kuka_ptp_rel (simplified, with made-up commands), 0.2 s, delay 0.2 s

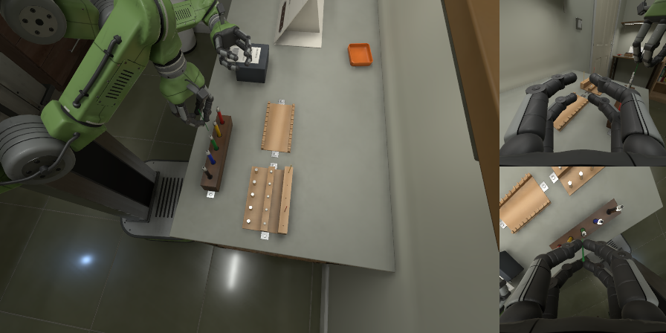R joints -43 -26 85 59 104 156 -80, 387 36 212, 11 -9 -99, -62 -78 0, 0, tips 19 -7 147, 18 8 147, -18 7 146, -18 -7 146. L joints 45 -15 58 33 135 -132 34, 477 251 190, 49 -87 0, -87 -49 0, 18, tips 18 17 147, 18 -17 147, -18 -17 147, -18 17 146. Torso joints 776. Base. Camera 561 -295 716, -7 37 -93, 100 6 -5

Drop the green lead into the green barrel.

R: PTP_REL {A1 0.17, A2 -0.23, A3 -0.57, A4 0.69, A5 0.37, A6 -0.41, A7 0.21}
R: GRIP(0.3)
L: PTP_REL {A1 0.02, A2 -0.05, A3 0.04, A4 0.02, A5 0.03, A6 -0.04, A7 0.03}
L: GRIP(17.2)
